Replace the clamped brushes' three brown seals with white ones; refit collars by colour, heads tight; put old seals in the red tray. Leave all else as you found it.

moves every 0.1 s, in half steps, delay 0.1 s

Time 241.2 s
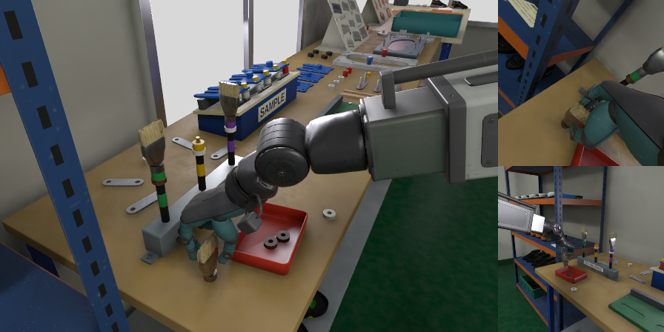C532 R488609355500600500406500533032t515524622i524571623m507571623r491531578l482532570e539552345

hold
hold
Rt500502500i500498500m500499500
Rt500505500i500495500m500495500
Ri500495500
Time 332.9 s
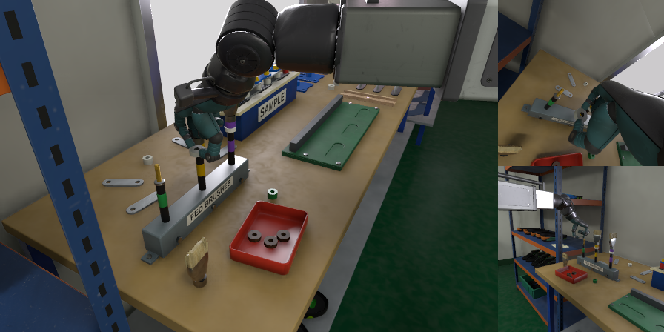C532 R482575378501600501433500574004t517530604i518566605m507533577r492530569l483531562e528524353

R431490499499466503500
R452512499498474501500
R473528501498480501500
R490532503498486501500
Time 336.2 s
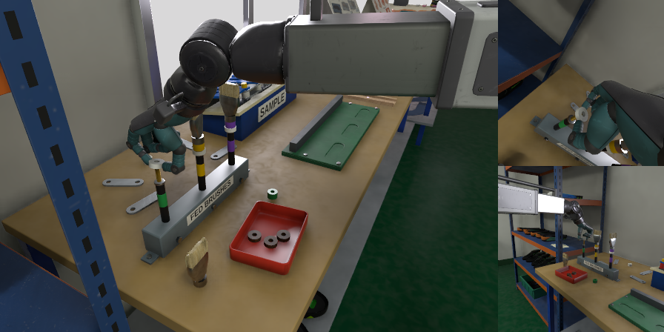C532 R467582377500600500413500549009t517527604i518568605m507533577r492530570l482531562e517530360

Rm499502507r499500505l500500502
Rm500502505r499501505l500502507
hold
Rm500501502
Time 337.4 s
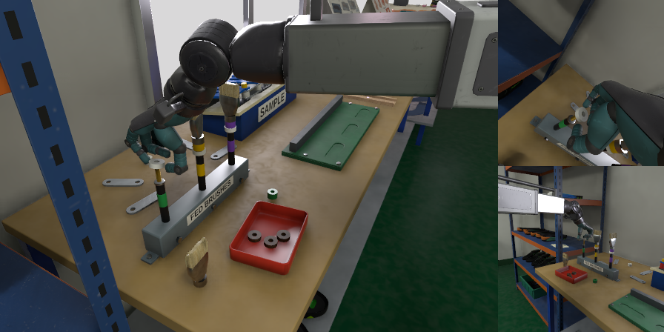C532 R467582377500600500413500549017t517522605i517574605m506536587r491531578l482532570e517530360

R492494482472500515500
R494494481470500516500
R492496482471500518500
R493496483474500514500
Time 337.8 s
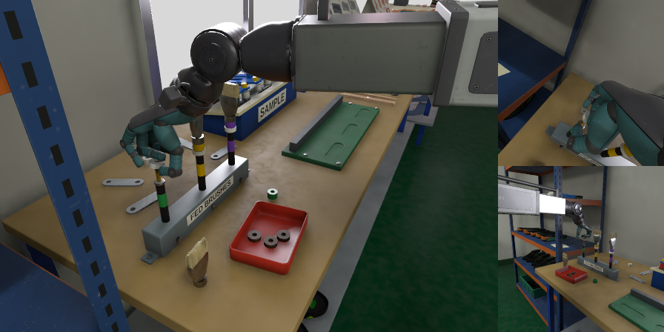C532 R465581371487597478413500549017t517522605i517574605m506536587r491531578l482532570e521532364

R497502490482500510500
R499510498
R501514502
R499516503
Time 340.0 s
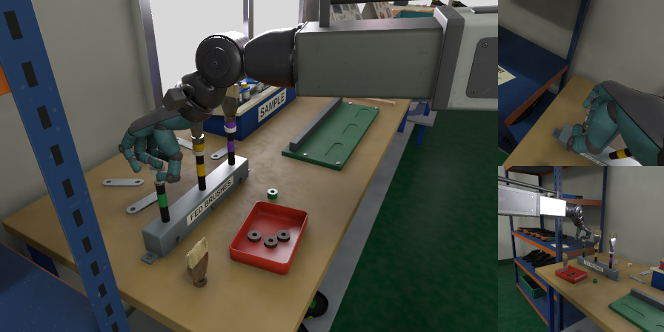C532 R465581371489597480413500549019t517522605i517574605m506539591r491532582l482532571e520530363

R507464517535500481500m501498497r500499496
R507468517533500482500m500499497r500500498
R504480511521500488500m500499498
hold
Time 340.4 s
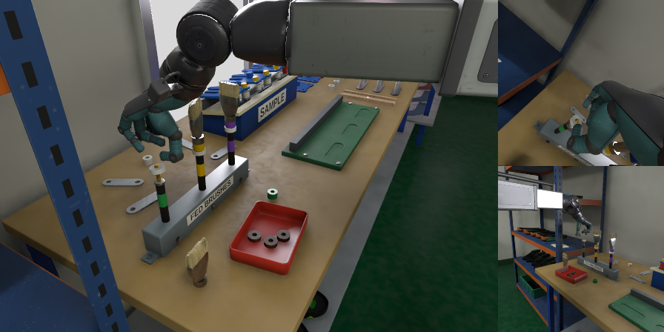C532 R467574375500600501413500549018t517522605i517574605m506537588r491531579l482532571e517524358

hold
hold
Rt500499501i500501502
Rt501495506i500508509m499506511
Rt502485514i501518514m499524528
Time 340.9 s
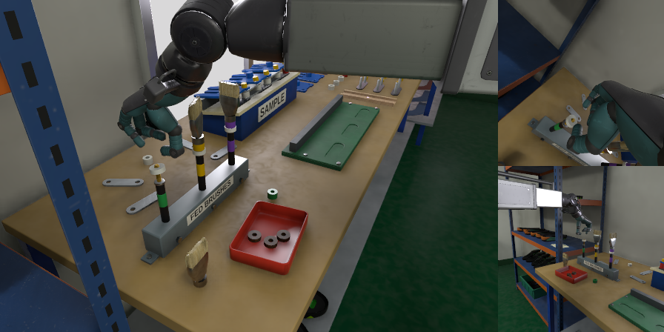C532 R467573376502600505413499549018t517522605i517574606m506536587r491532579l482532571e516523357

Rt500475515i504525511m499545533
Rt499474511i506518506m501553524
Rt498482504i505512500m501540510
Ri503505499m501528501
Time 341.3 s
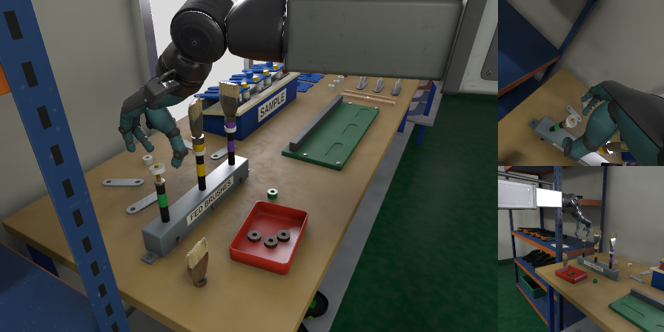C532 R467573376502600505413500549083t517495622i521600620m505585623r491532579l482532571e516523357

Rt499497500
Rt499499500i501501500
Rt501512500i498487504m498483501
Rt502517502i498481504m498480501
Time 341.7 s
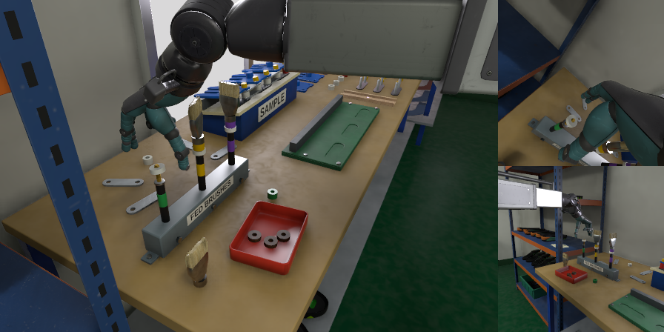C532 R467573376502600505413499549093t516490622i523603619m506604623r491532579l482532571e516523357

Rt503529503i500486503m497485502
Rt504537500i501487502m498489502
Rt503531499i501490501m499489502
Ri500490501m500487501
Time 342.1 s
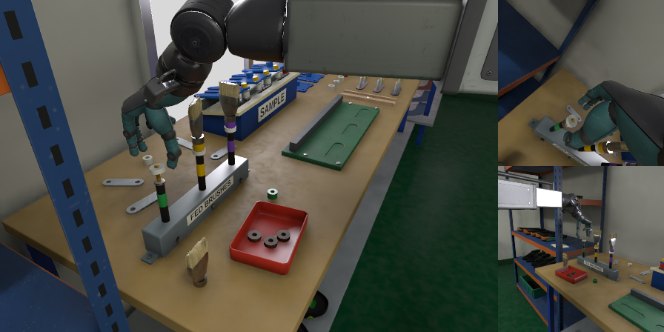C532 R467573376502600505413499549051t519519625i523585623m503585625r491532579l482532571e516523357

Rt501510497i499487500m501486499
Rt500504498i499486499m501485498
Rt500501499i499486498m501485497
Ri499487498m501489498
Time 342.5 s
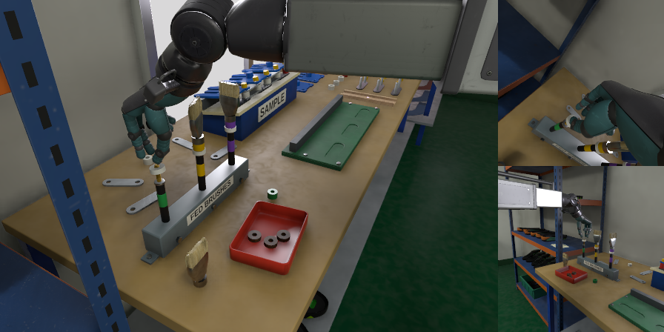C532 R467573376502600505413499549014t521540622i522569624m503567625r491532579l482532571e516523357

hold
Rm500498499
hold
R500506504
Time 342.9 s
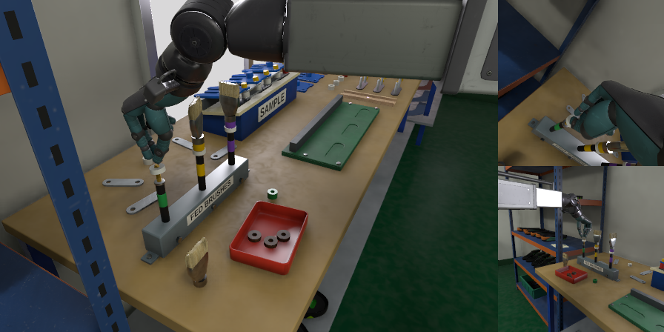C532 R467573376502600505413499549003t521539622i521557622m504557623r491532579l482532571e516523357

R501516506
R501518506
hold
hold
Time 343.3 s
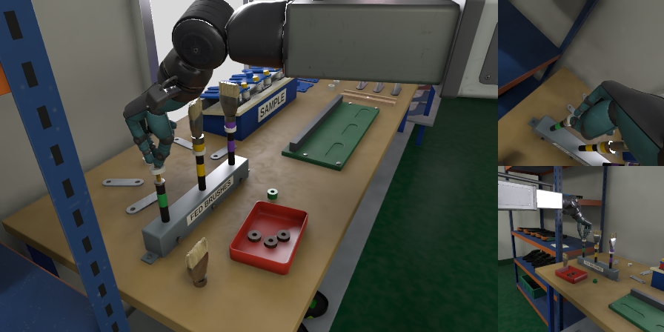C532 R467576376502600505413499549002t521539622i521556622m504556623r491532579l482532571e516525357

hold
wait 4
R500506504
R500512504
R499516503
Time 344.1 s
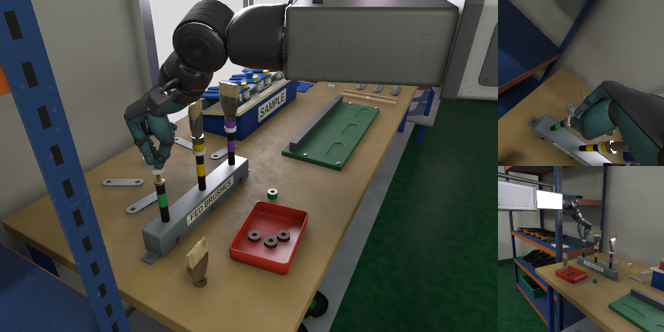C532 R467577376502600505413499549003t521539622i521556621m504557623r491532579l482532571e516526358

R501516502
R501520502t498501501
R501522502t497502501m500501502
R499520503t495502501
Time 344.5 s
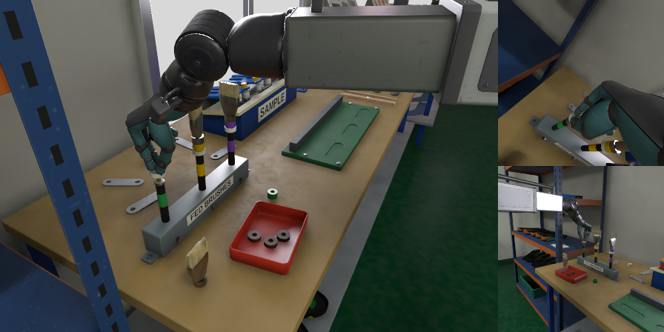C532 R467580376502600505413499549002t519539623i521558622m504556622r491532579l482532571e516529357

R499516503t495501500i500497500m501503503
Rt496501499i500496499
Rt497502497m500504501
hold
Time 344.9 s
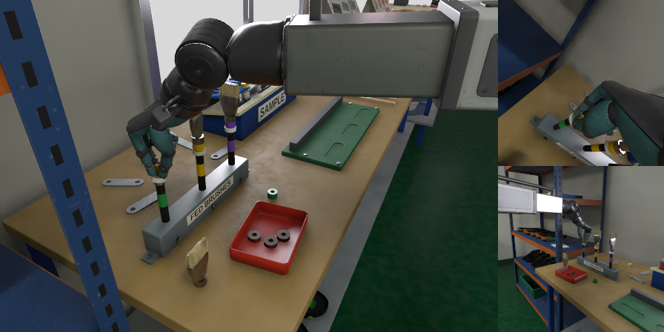C532 R467582376502600505413499549002t515539623i521556622m505557624r491532579l482532571e516530357

hold
R502504504
hold
R502508504t500502501i499501500m500496497
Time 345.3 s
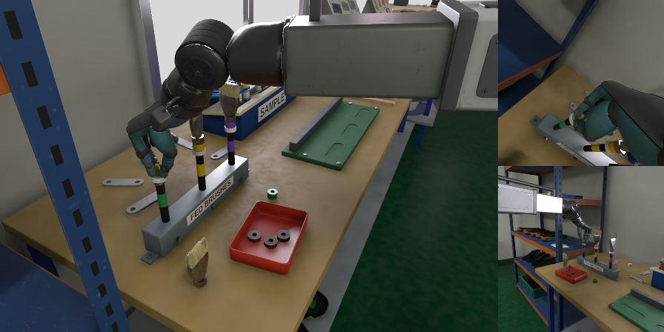C532 R467582376502600505413499549003t513539621i521556621m504559624r491532579l482532571e516530357

R500512504t501503501m500494496
R500514504t501503501i499501500m500494495
R500516504t501504501m500496497
R500518504t501504500i500499500m500500501
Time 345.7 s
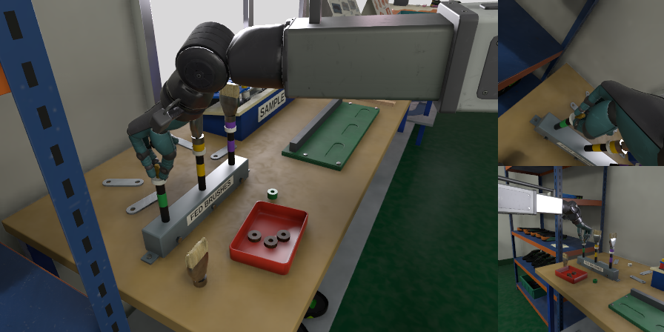C532 R467583376502600505413499549000t514540623i521558622m504553620r491532579l482532571e516531357

R500522504t502504499i500497499m500504504
hold
R498522505501500497500t501498499
Rt501497498i500492498m500506503
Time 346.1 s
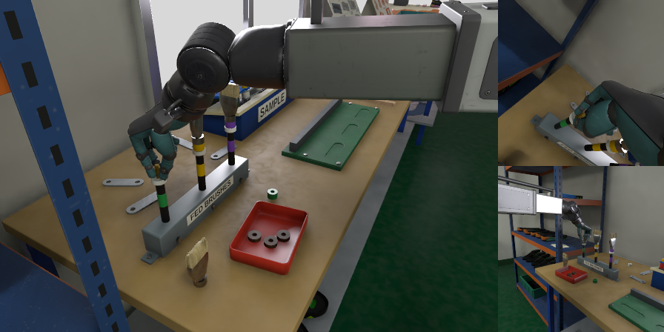C532 R467583376502600505413499549000t514541622i521559622m504553621r491532579l482532571e516531357

Rt501496498i500491498m499510504
R502518504t501498499i500494499m499509504
R501508502t500501501i500499500m500504502
R503496501i500503500m500501500r500500501
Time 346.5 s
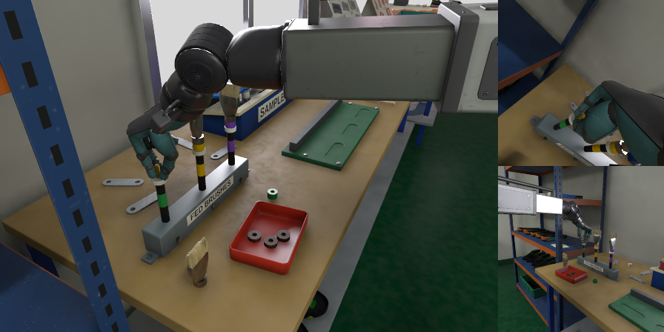C532 R467583376502600505413499549001t515537621i521556621m504552621r491532579l482532571e516531357

R503484501i500504500m500502500r500500501
R502474504t499500500m500501500r500500499
R502470504t500499500i500502500m500502500r500500499
R499468503t500497500i499503500m500503500
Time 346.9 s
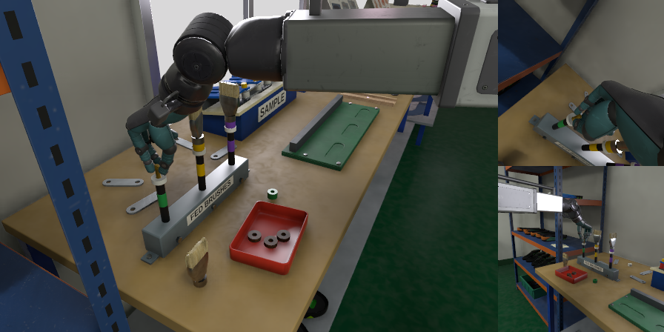C532 R467579376503600505413500549003t514539622i521560622m504554621r491532579l482532571e516529357

R499454503t500491500i500509500m500509501
R499438503498500501500t500488500i501513500m501513501r500500499
R502418504t501489500i502513500m501513501
R509412504t501493500i502507501m501509501
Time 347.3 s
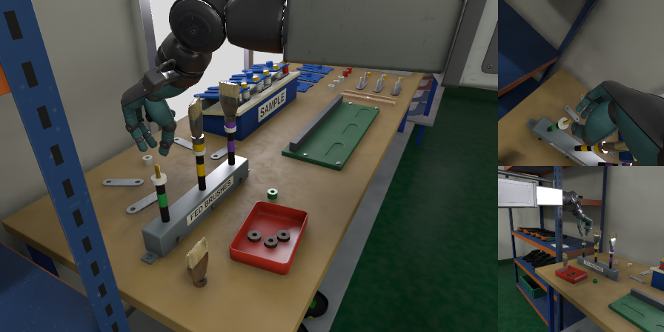C532 R467566376502600504413500549027t514527622i522572622m505566622r491532579l482532571e516517358

R525428509m501504501
R545456516i501499500
R570492523498500501500i501498500m501501500
R588522527i501498500
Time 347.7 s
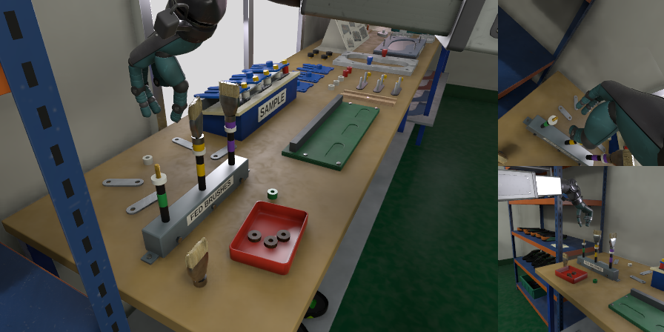C532 R474556378502600504413500549033t515524622i523574623m506571623r491532579l482532571e521509359

R594542530498500501500i500498500
R593552533497500499500i500498500
R588558536
R584562541
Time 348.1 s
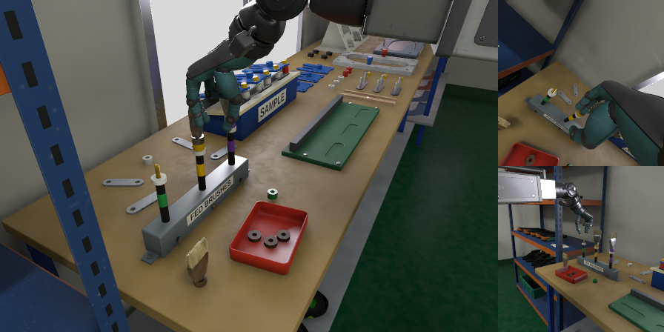C532 R493565384501600503413500549032t515524622i524572623m507571623r491532579l482532571e540515363

R574564548498500501500
R569568556
R558570564
R548574567
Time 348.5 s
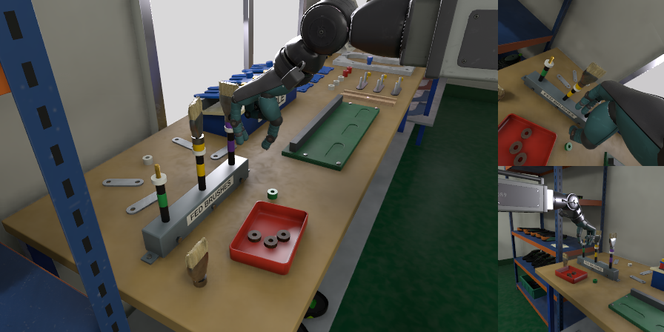C532 R510580396501600502413500549032t515524622i524571623m507571623r491532579l482532571e558528373

R540578569498502501500
R534582566
R525586555
R517588539500500500500
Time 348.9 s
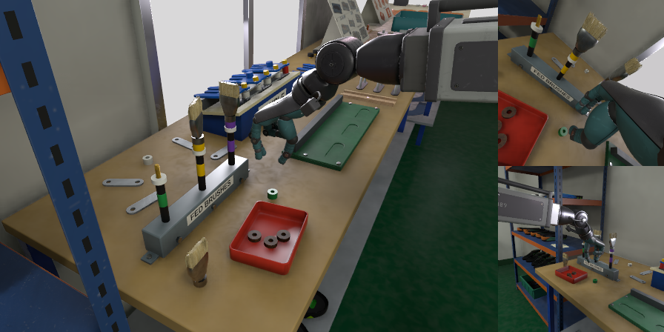C532 R517597409500600501413500549032t515524622i524571623m507571623r491532579l482532571e563542383

R509580520
R504568507
R500552500
R498538501
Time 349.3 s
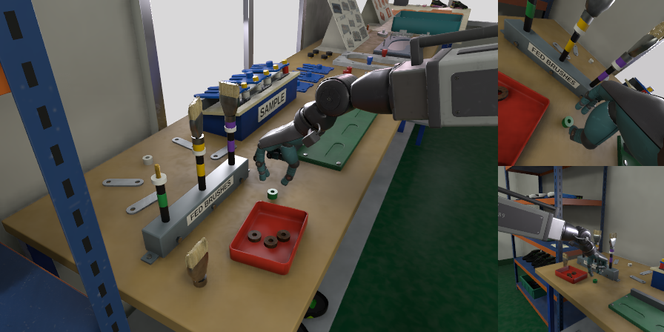C532 R519611411500600501413500549032t515524622i524571623m507571623r491532579l482532571e564552386

R498522501
hold
hold
hold
hold
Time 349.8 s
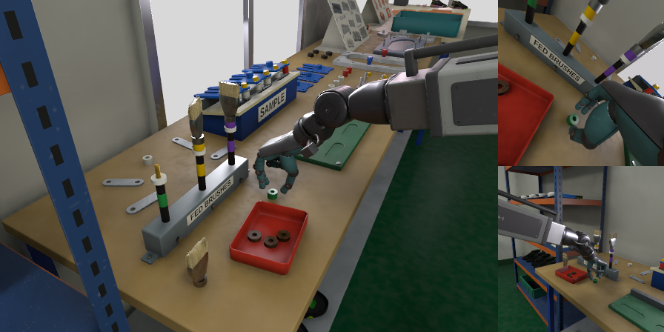C532 R518614411500600501413499549032t515524622i524571623m507571623r491532579l482532571e563556386

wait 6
R498508501
R497516499
R499518498
R500516500497500499500
